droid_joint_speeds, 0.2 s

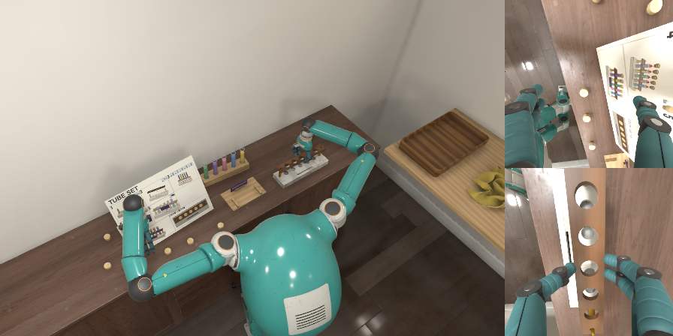R joints 122 86 -86 99 105 -86 25, 532 -315 901, 2 3 -100, 97 25 3, 38, tips 0 -27 145, 12 28 147, -12 28 147. L joints 122 136 -78 118 -69 102 13, 298 502 976, 0 -1 -100, 100 1 0, 126, tips 0 75 145, 12 -74 147, -12 -74 147. Torso joints 357. Base. Camera -581 384 2382, 59 -23 -77, -34 -94 2

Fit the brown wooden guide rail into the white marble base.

[0.01, 0.00, 0.01, -0.01, 0.01, -0.02, 0.00, 0.68, 0.000, -0.117, 0.036, 0.000, 0.102, 0.029, 0.000, 0.102, 0.028, 0.00, 0.00, 0.00, 0.00, 0.00, 0.00, 0.00, 0.00, 0.000, 0.000, 0.000, 0.000, 0.000, 0.000, 0.000, 0.000, 0.000, 0.000, 0.000, 0.000, 0.00]
